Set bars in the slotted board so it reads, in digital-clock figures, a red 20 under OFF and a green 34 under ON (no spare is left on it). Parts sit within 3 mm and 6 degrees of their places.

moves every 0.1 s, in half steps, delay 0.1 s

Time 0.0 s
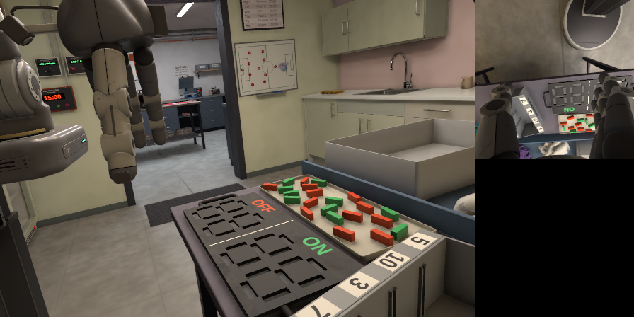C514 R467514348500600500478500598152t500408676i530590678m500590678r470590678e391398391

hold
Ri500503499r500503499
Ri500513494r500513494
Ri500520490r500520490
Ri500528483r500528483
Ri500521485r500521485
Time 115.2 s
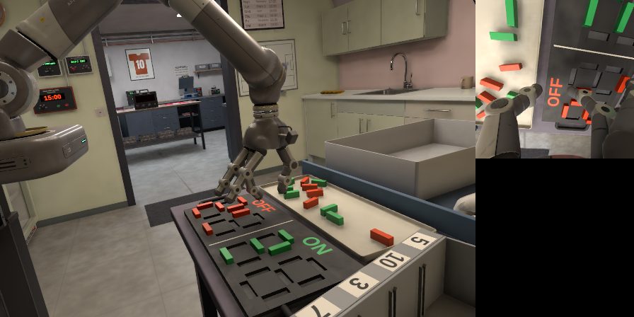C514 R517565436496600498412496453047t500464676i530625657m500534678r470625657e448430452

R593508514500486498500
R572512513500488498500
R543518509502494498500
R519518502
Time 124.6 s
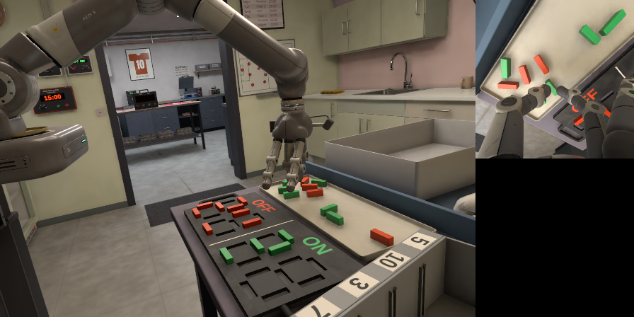C514 R535565457498600497453496412010t500481675i530622660m500514677r470624658e455441455

R541512548502474498500
R525516531502484500500
R513518513500494500500r500502498
R505512503
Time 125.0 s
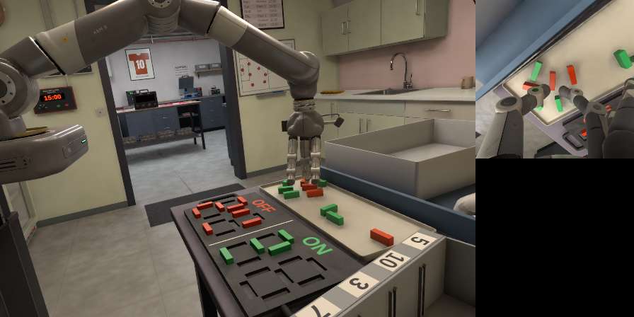C514 R544568468498600497471496404015t500479676i530624657m500518678r470623658e459452457

R500506500502500498500
hold
hold
hold
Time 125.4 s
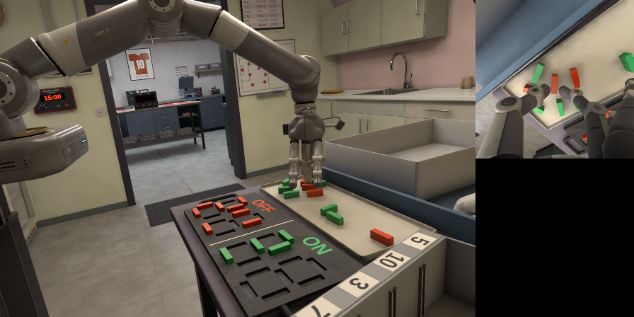C514 R545570468499600497471497404015t500479676i530625657m500518678r470623659e460453458

R500518500
R500534500500502500500
R500530500
R500514500t500504500m500497500r500502498
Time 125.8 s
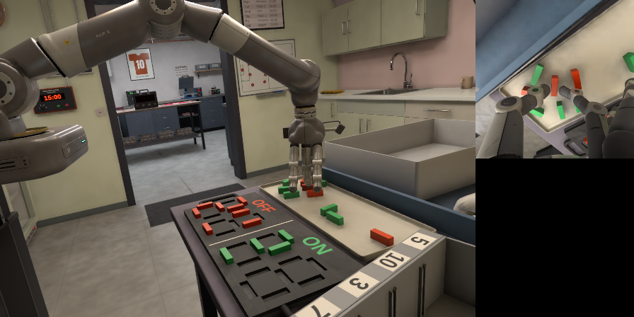C514 R545574468499600497471497404015t500479676i530625657m500518678r470623659e461455458

Rt500505500m500496500
hold
R500498500t500501500m500499500
Rt500502499i500497503m500495498r500501499
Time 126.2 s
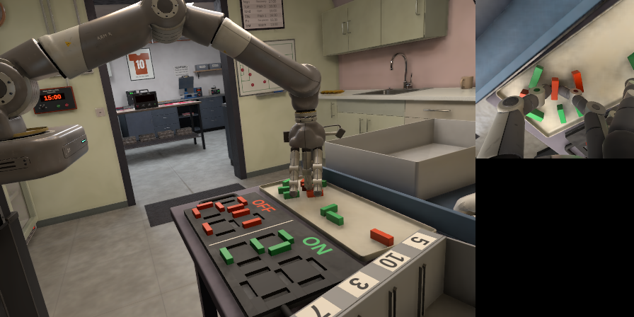C514 R545575468499600497470497405011t500482676i530625657m500516678r470622659e461456458

Rt500503499i500493506m500494498r500497502
Rt500504499i500493506m500493498r500495504
R500498500i500493506m500494498r500496503
R500486500i500493505m500495498
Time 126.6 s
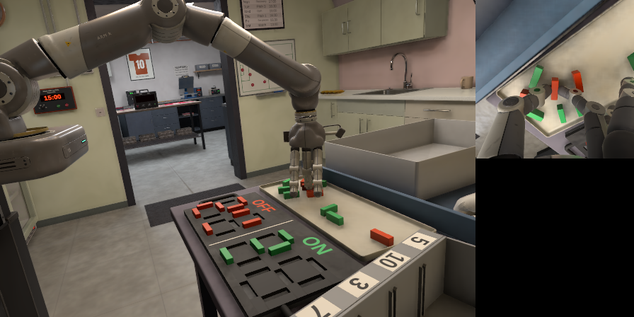C514 R545575468499600497470497405010t500482676i530619662m500515678r470616664e461456458

R495472497500498500500i500495503r500501499
R479456486500490500500i500498501
R459446472500482500500i500497502m500496499r500504497
R435458457500478500500i500496502
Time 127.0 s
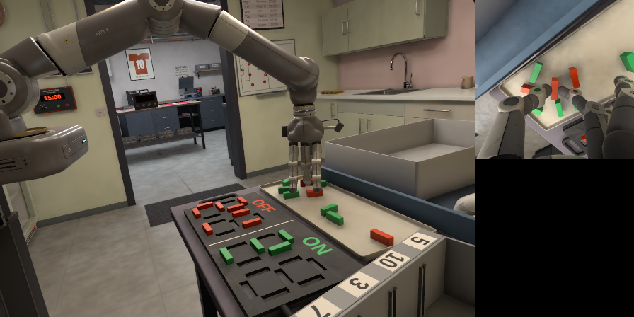C514 R543570467499600497474497404010t500483676i530613666m500515678r470611668e459450457

R416480445500476502500
R407494441498474502500i500499501
R407498441498474502500t500503499i500501500m500495498
R407498443500474502500
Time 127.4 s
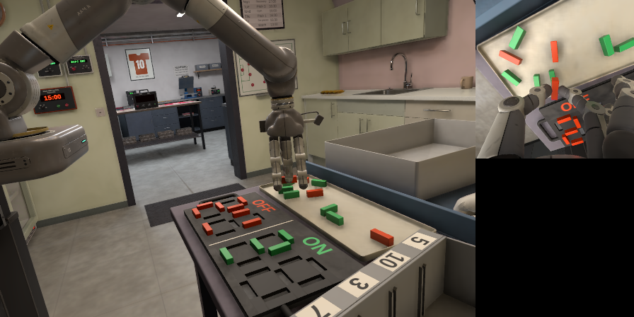C514 R526564456500600497492497400010t500483676i530609668m500516678r470613667e450432451

R409500440500474502500
R409500440498474500500e464450457
R407500441498476500500
R407500441500476502500
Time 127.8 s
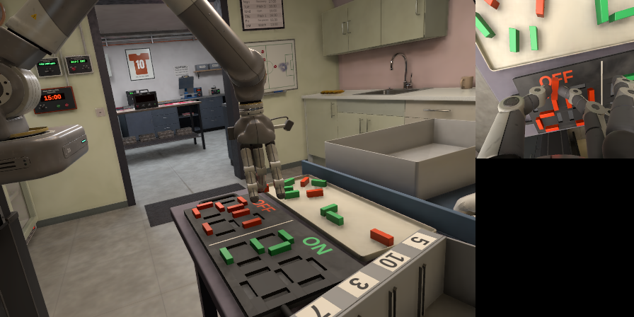C514 R505564443501600497513497401010t500483676i530610668m500516678r470613667e441419442

R409502442500474502500
R419508446498476502500
R431516456498480502500
R455522471500488502500
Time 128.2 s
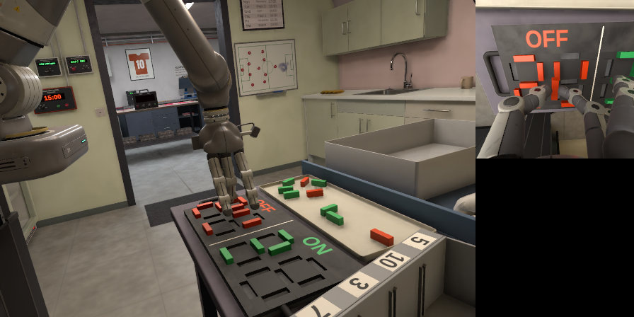C514 R485565430502600497531496405010t500483676i530610668m500516678r470613667e433411433

R480524486500494502500
R495516495
R500506500
R498502500
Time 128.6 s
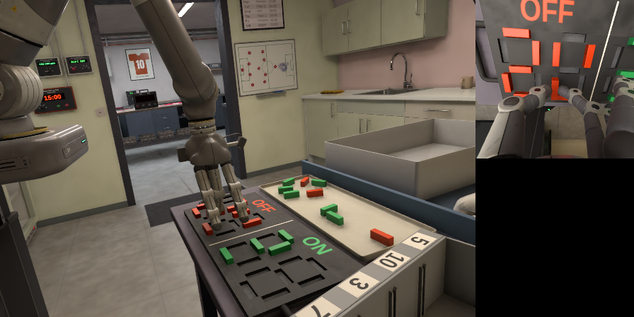C514 R479569426501600497538497407010t500483676i530610668m500516678r470613667e434411430

hold
R500502500
hold
hold
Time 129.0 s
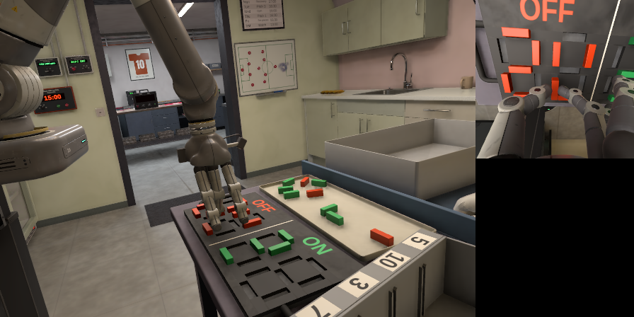C514 R479569426501600497537497407010t500483676i530610668m500516678r470613667e435412431

hold
R502508500498500498500
R502516502
R500516502498500498500
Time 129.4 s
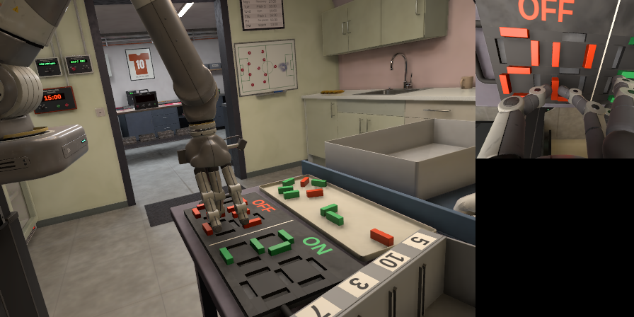C514 R479571426502600496537496407010t500483676i530610668m500516678r470613667e435412431

R500512500t500502499m500497499
R498508500t500501500m500499500r500501499
R500506500t500499500m500501500r500501500
Rt500498500m500502500r500501500
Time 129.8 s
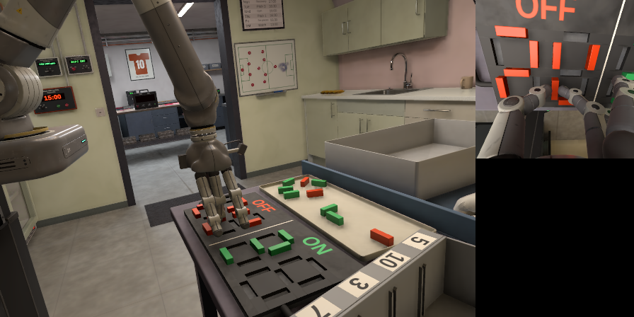C514 R479573426502600495537495407011t500482676i530610668m500516678r470612667e437414433

R500498500t500496500m500503500
R502482498502500502500m500503500
R501468496t500497500i500503498m500502500r500502499
R499476496i500508494r500507495
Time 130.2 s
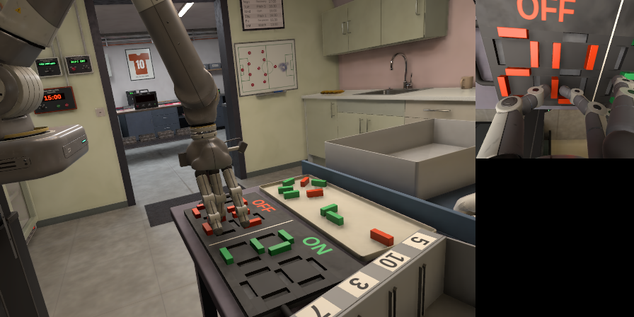C514 R480571426502600496537496407017t500479676i530610668m500519678r470613667e437413432

Ri500511492r500507494
Ri500510492r500508493
Ri500507494r500505496
R500500500502508500500t500499500m500501500
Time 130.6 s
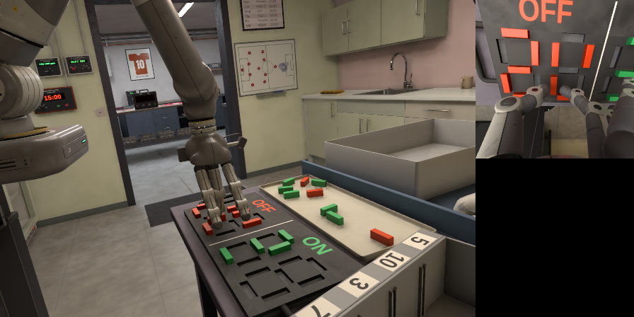C514 R479569426501600496537496407018t500478676i530621660m500520678r470618663e434411431

R500500500502544500500i500503498r500505496
R500500500502582498500r500503497
R500500500501598496500
R500500500501600496500r500502498
